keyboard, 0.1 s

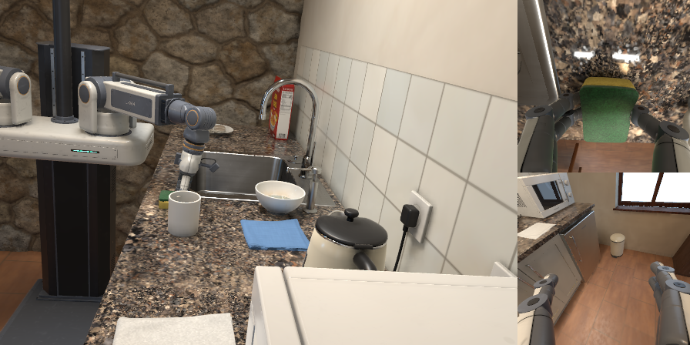R -762 335 785, 43 50 -75, -87 3 -48, 126, tips 0 -75 146, 12 74 147, -12 74 147. L -172 491 1154, -17 99 -2, 10 0 -99, 52, tips 0 38 145, 12 -31 147, -12 -31 147. Camera 511, 4 32 95, 99 -11 0

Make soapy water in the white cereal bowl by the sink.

L> r5 x20 index 0 1 -1
